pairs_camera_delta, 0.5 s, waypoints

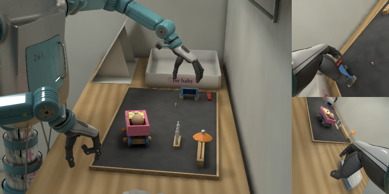R -170 173 1348, -1 93 37, 85 -19 50, 39, tips 15 9 124, 15 84 126, 6 44 74. L 171 -81 2044, -2 93 36, -94 -14 30, 85, tips 15 4 125, 24 -97 125, 6 -97 125. Base. Camera 791, 1 -93 -37

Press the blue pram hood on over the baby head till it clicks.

R: position x=+0 y=+0 z=+0 grip=+1 thumb thumb_x=+0 thumb_y=+0 thumb_z=+0 index index_x=+0 index_y=+0 index_z=+0 middle middle_x=+0 middle_y=+0 middle_z=+0 | L: position x=+16 y=+16 z=+38 rotation rx=+0.8 ry=-11.0 rz=-4.8 grip=-1 thumb thumb_x=+0 thumb_y=+0 thumb_z=+0 index index_x=+0 index_y=+0 index_z=+0 middle middle_x=+0 middle_y=+0 middle_z=+0 | base forward=+0 left=+0 turn_left=+0.0
